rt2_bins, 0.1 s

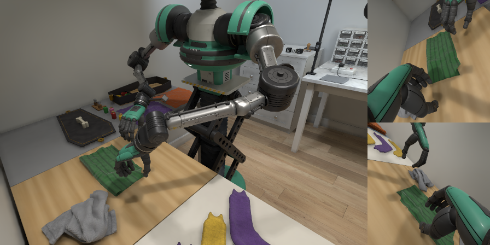R 419 -64 847, 34 17 -93, 84 39 38, 36, tips 15 21 124, 21 72 126, 4 72 125, -13 73 122, -27 75 109. L 535 139 868, 0 0 -100, -34 94 0, 40, tips 15 -19 124, 21 -74 125, 4 -74 125, -13 -75 122, -28 -77 109. Base. Camera 772 616 1330, -59 -63 -50, -71 70 -5

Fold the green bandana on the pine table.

0 124 125 129 128 125 131 160 128 128 128 128 128 128 128 128 128 128 128 128 128 128 128 128 128 128 128 128 128 148 128 128 128 128 128 128 128 128 128 128 128 128 128 128 128 128 128 128
